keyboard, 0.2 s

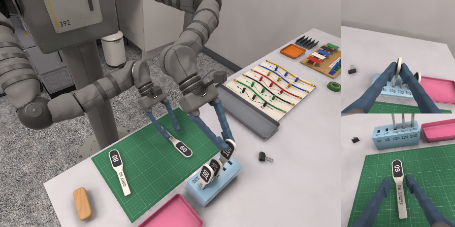R 32 601 453, 52 64 -56, -73 0 -68, 38. L 167 434 291, 54 55 -64, -77 0 -64, 7. Camera 650, 4 74 67, 100 -5 0

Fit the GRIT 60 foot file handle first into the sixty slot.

R> f3 L> a1 f4 w1 x7
